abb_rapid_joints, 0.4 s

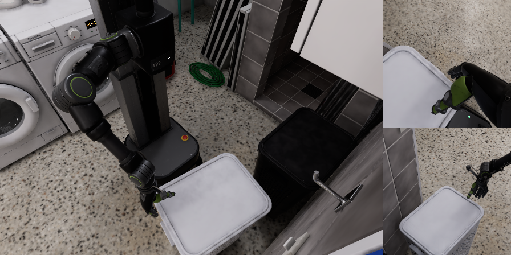R joints 111 58 24 90 102 35 -58, 473 -302 661, 23 59 -77, -6 -78 -62, 83, tips 16 -2 113, 25 100 110, 7 102 114, -11 102 110, -29 98 91. Torso joints 687. Camera 794 -446 1562, -46 41 -79, 66 75 0
MoveAbsJ [111.1,58.1,23.8,89.7,102.0,35.5,-58.0], vmax, fine, tool0;
g_MoveTo 83.5;
Set_thumb [16.1,-2.0,113.3];
Set_index [25.1,100.2,109.7];
Set_middle [6.5,102.2,114.3];
Set_ring [-11.4,101.9,110.0];
Set_little [-29.3,97.5,90.9];
Set_torso [686.6];

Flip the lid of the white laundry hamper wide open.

MoveAbsJ [109.0,58.2,24.0,88.9,101.9,33.5,-58.5], vmax, fine, tool0;
